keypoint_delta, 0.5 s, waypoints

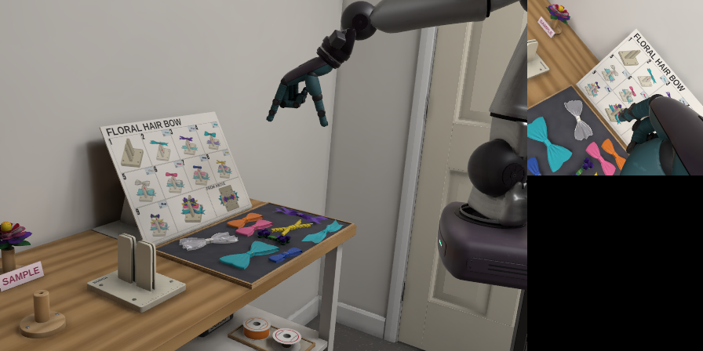R 79 168 1143, 0 100 0, -96 0 27, 72, tips 15 -12 123, 16 105 124, 6 44 74, -10 40 66, -22 39 60. Base. Camera 489, 1 25 97, 100 -5 0

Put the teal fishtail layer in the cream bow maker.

R526553539471501505531501494t500522501i499477501m500499501r500500500l500500500
